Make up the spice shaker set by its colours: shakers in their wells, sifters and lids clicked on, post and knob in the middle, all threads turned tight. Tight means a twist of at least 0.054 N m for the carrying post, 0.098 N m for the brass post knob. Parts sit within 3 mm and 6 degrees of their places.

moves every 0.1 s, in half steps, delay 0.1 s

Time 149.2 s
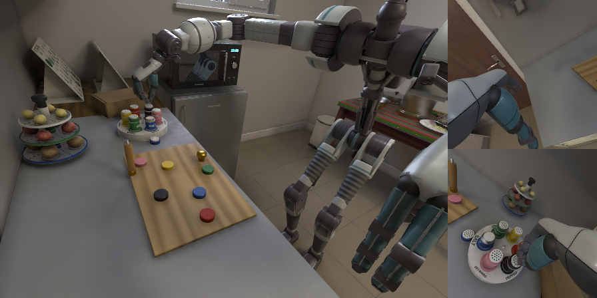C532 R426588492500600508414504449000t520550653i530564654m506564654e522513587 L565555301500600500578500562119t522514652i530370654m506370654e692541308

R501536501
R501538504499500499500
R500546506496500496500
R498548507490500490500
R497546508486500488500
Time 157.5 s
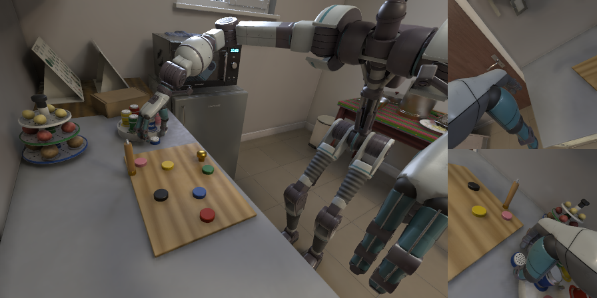C532 R442611452500600500434500425049t521524653i530594654m506594655e508519569 L564555301500600500578500562119t522514652i530370654m506370654e692541308

R500518500
R500508500t500503500i500498500m500498500
Rt499500500i500499500
Rt500501500m500499500
R500504500t500504500i500498500m500499500
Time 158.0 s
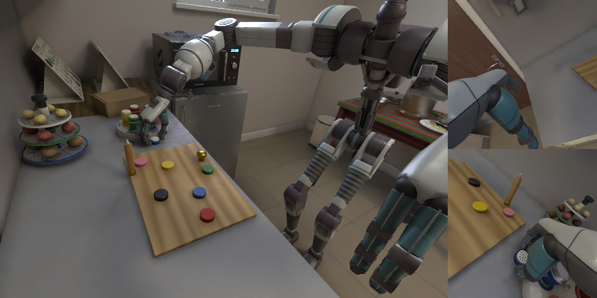C532 R443614452500600500434500425045t521526653i530592654m506592654e508520568 L564555301500600500578500562119t522514652i530370654m506370654e692541308

hold
Rt500504499i500498500m500499500
Rt500504499i500498500m500498500
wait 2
Ri500499500
R500500500
Rm500499500
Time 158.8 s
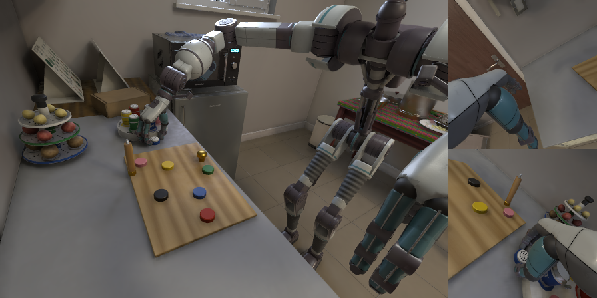C532 R443614452500600500434500425039t521530653i530589654m506589654e508520568 L564555301500600500578500562119t522514652i530370654m506370654e692541308

hold
Rt500502500
Ri500499500
Ri500498500
Rm500499500
R501498499
R503494497t500502500
R503490497
R501484499t500503500i500498500
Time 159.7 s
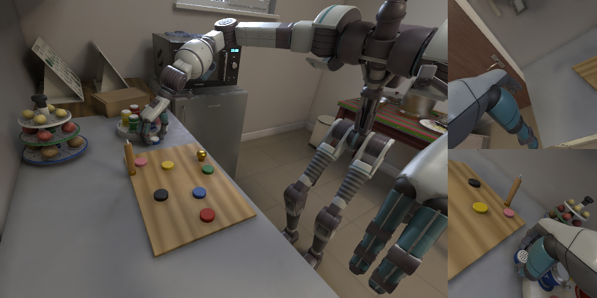C532 R443614452500600500434500425037t521530653i530588655m506588654e508520568 L564555301500600500578500562119t522514652i530370654m506370654e692541308

R500476500m500499500
R500458500i500497500
R500438500t500503499i500497499
R499426501m500498500
R498430504t501504499i500497499e507476513
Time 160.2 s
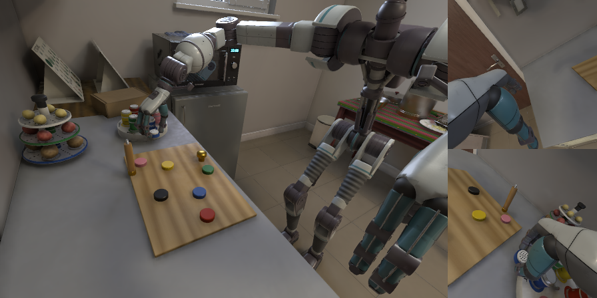C532 R443603452500600500434499425036t521531653i530588655m506587654e509518570 L564555301500600500578500562119t522514652i530370654m506370654e692541308

R495444507500506497500
R493460510501520499500
R493474510500532500500
R493482510500538500500
R494488511500540500500
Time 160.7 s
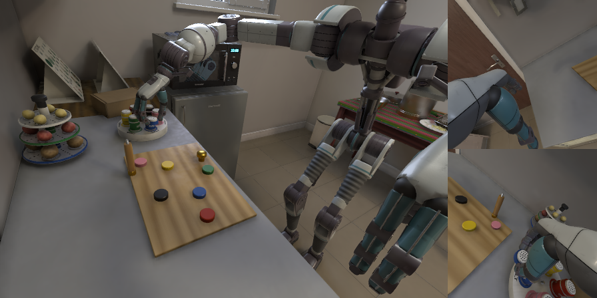C532 R442592454500600500423500436036t522531653i530588654m506587655e511514573 L564555301500600500578500562119t522514652i530370654m506370654e692541308

R494490511500540500500
R493492510501538501500
R493492510501538501500
R494496508500538500500
R495498510500538500500e489498483
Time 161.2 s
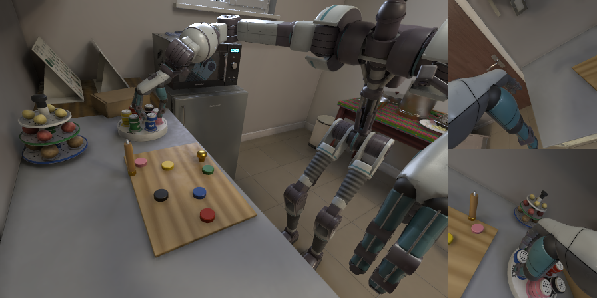C532 R440590457500600499406500466036t522531653i530588654m506587655e510515572 L564555301500600500578500562119t522514652i530370654m506370654e692541308

R495498510501538499500e487492480
R494498511503538500500e487494480
R493498510503538500500
R493498510501538501500
R493500510500538500500
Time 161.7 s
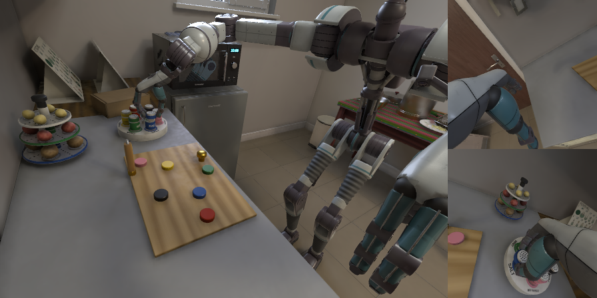C532 R438589459500600500400500499036t522531653i530588654m506587655e507514567 L564555301500600500578500562119t522514652i530370654m506370654e692541308

R494502511501540499500
R495500510501540499500
R494500508503538500500t499504500
R493500510503538500500
R494502508501538499500
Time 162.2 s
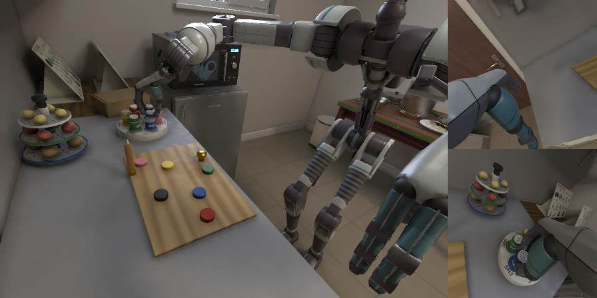C532 R437589462500600500406500533036t521531653i530588654m506587655e504515561 L564555301500600500578500562119t522514652i530370654m506370654e692541308

R494502511500538500500e486496470
R492502512501536501500
R492502512501528501500
R494508511
R494508508
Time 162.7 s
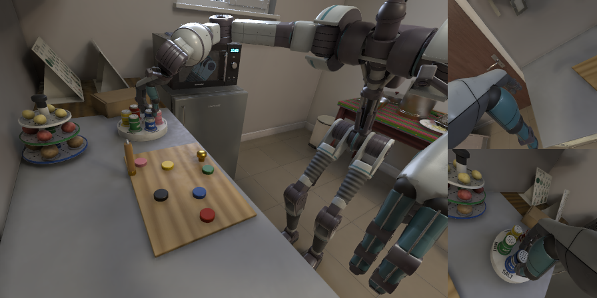C532 R435590465500600499419500559036t521531654i530588654m506587655e501516555 L564555301500600500578500562119t522514652i530370654m506370654e692541308

R495506507
hold
hold
hold
hold
R501506499
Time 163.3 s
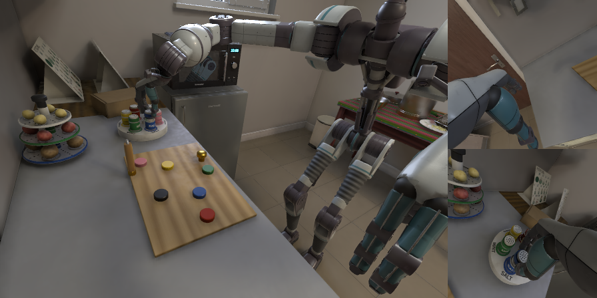C532 R434591466500600500419500559036t521531654i530588654m506587655e501516555 L564555301500600500578500562119t522514652i530370654m506370654e692541308

R503512500
R501518501
R500520500
R500518500
R500514500
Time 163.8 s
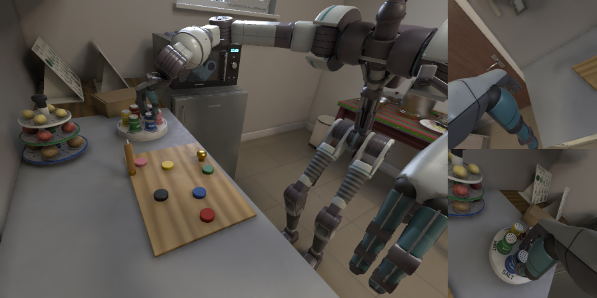C532 R434594466500600500419500559036t521531654i530587654m506587655e501517555 L564555301500600500578500562119t522514652i530370654m506370654e692541308

Rt501504499
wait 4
Rt501503500i500498500
Rt500501500i500499500m500499500
Rt500499500i500501500m500501500
hold
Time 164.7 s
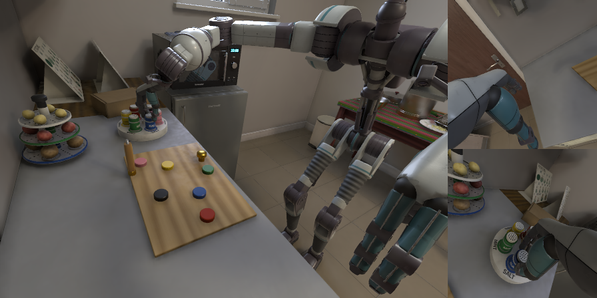C532 R434595466500600500419500559036t521531653i530588655m506587655e501518554 L564555301500600500578500562119t522514652i530370654m506370654e692541308

Rt500499500i500501500m500502500
Rt500499500i500501500
Rt500497500i500503500m500503500
Rt500496500i500504500m500504500
Rt500496500i500502500
hold
R500498500
R500490500
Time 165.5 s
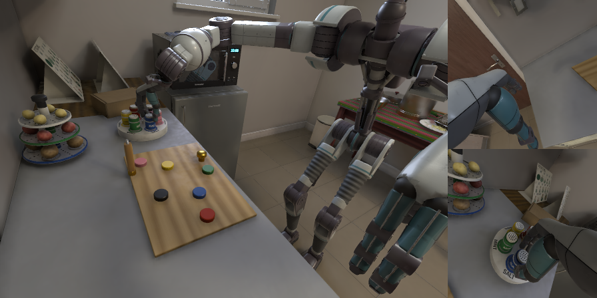C532 R434595466500600500419500559047t521525653i530592655m506592655e501518554 L564555301500600500578500562119t522514652i530370654m506370654e692541308

R500480500500498500500
R501472499500486500500
R503472500499474499500
R503476500493468498500
R501484501485468498500
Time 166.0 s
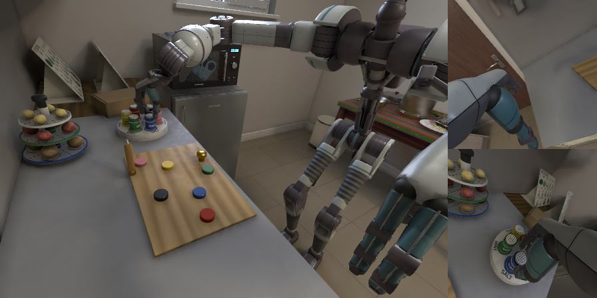C532 R435591466500600500414500551047t521525653i530592655m506592655e502516557 L564555301500600500578500562119t522514652i530370654m506370654e692541308

R503492500487478498500
hold
hold
R499502499t500503500i500498500m500498500
Rt500506500i500495500m500494500
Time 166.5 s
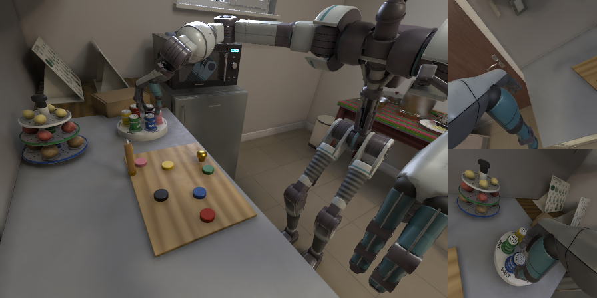C532 R435588466502600493407504537047t521525653i530592655m506593655e505516564 L564555301500600500578500562119t522514652i530370654m506370654e692541308

hold
Rt500505500i500495500m500494500
Rt500504500i500495500m500494500
Rt500504500i500495500m500494500
Rt500504500i500495500m500494500
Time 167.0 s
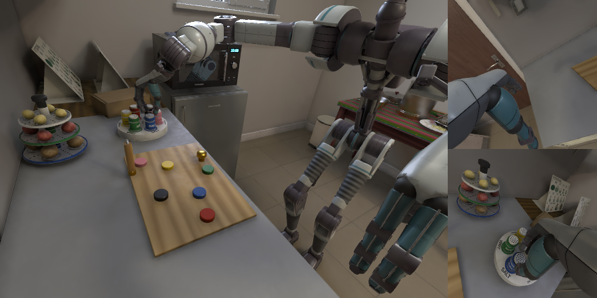C532 R435588466502600493407504537032t521532653i530585655m506584655e505516564 L564555301500600500578500562119t522514652i530370654m506370654e692541308

Rt500504500i500495500m500494500
Rt500504500i500495500m500494500
Rt500505500i500495500m500494500
Rt500505500i500495500m500494500
Rt500505500i500495500m500494500
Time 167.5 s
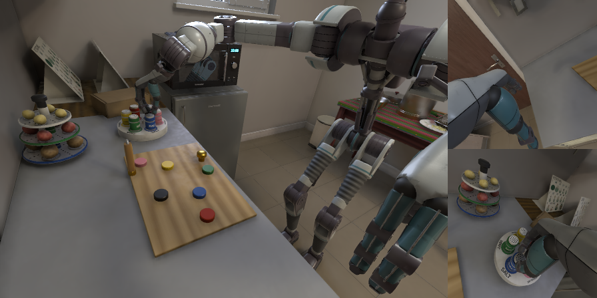C532 R435588466502600493407504537017t521538653i530577655m506574655e505516564 L564555301500600500578500562119t522514652i530370654m506370654e692541308

Rt500505500i500495500m500494500
Rt500505500i500495500m500494500
Rt500505500i500494500
Rt500505500i500494500
Rt500505500i500495500
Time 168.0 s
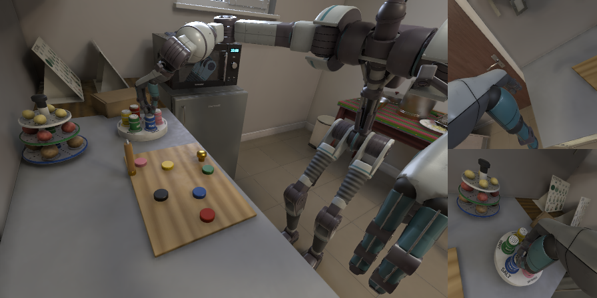C532 R435588465502600493407504537001t522546654i530569655m506565655e505516564 L564555301500600500578500562119t522514652i530370654m506370654e692541308

R500508500t500503499i500498499m500499499
R500516500t500504499i500497499m500498499
R500526500i500497499m500499499e500502500
R500530500t500504499e497502494
R500538500501500499500e496502493
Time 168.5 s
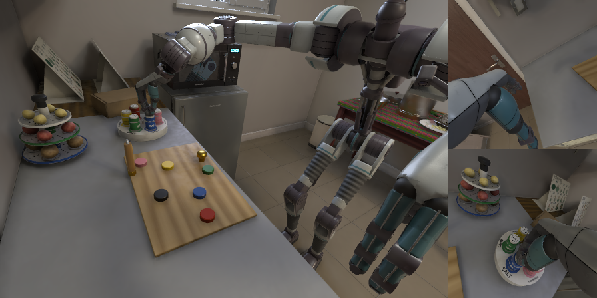C532 R435590465501600493407504537000t521549653i530564655m506563654e505516564 L564555301500600500578500562119t522514652i530370654m506370654e692541308

R501546499506500495500m500498501
R500548497513500491500
R499546496517498489500
R500546497516498491500
R501548501512500492500
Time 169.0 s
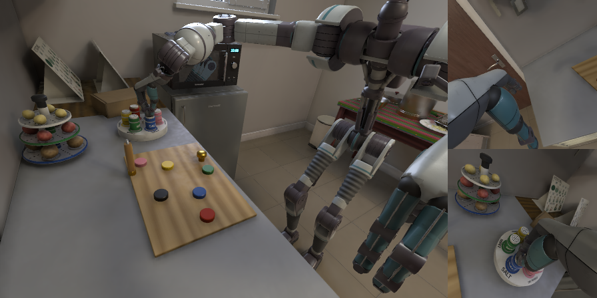C532 R434591465503600499407503538000t521548654i530562654m506560654e503515560 L565555301500600500578500562119t522514652i530370654m506370654e692541308

hold
hold
hold
hold
hold
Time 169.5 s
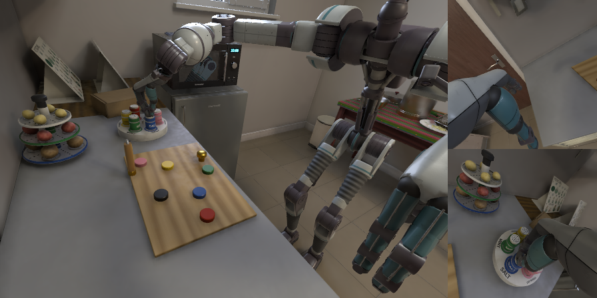C532 R434591465503600502408502538000t521547654i530561653m506560654e502515558 L565555301500600500578500562119t522514652i530370654m506370654e692541308

R506524503500498500500
R507502505495498507500t501505498
R506490503t501497499i500508501m500509501
R506480495499498501500t500483501i500518502m500520502
R514472474500490500500t500476501i500527501m500532502
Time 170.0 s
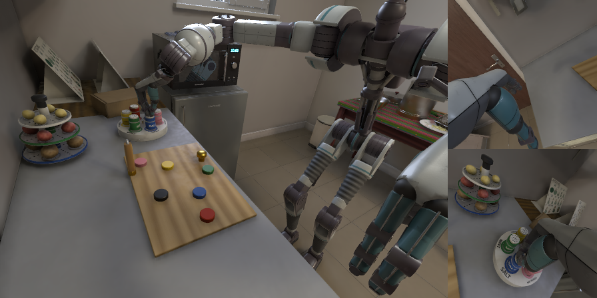C532 R435590465500600500407500537000t521548653i530565655m506562654e504516561 L564556301501600500578500562119t522514652i530370654m506370654e692541308

R524474456500482500500t500478500i500520499m500521499
R533490439501472499500i500514498m500514498e491492481
R537508431501468499500i500506499e488496476
R538522424500464500500e488506476
R540530422500464500500e487512471
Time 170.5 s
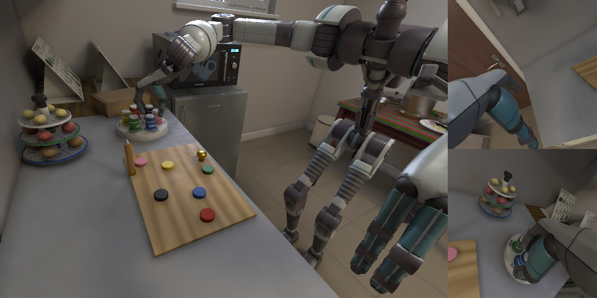C532 R441586454500600500402500521051t521522653i530594654m506594654e502514558 L564555301500600500578500562119t522514652i530370654m506370654e692541308

R541530424500464500500e487510471
R542528422499464499500e487508468
R541530424497464500500e488510470
R541528424497464500500e488510467
R540532425500464500500e487510466
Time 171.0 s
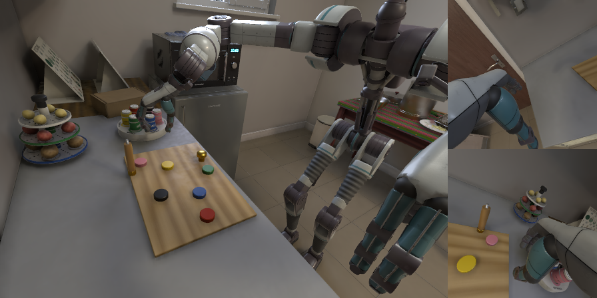C532 R450593436500600501400500492052t521522653i530594654m506595654e499517549 L564555301500600500578500562119t522514652i530370654m506370654e692541308

R540530425500464500500
R538532426499464499500
R537530431499466499500
R529530443497474500500
R523526457497482500500e493508469
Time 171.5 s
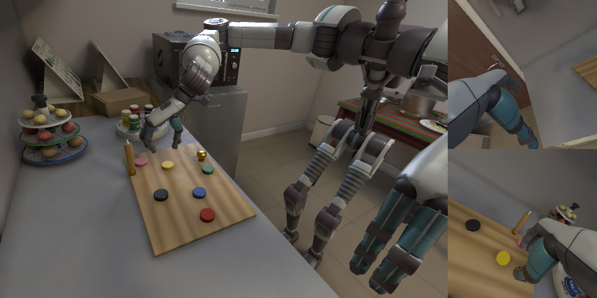C532 R461601415500600501409501459052t521522653i530594654m506595654e495520539 L564555301500600500578500562119t522514652i530370654m506370654e692541308

R515522475
R508514488
R503512497500500500500
hold
hold
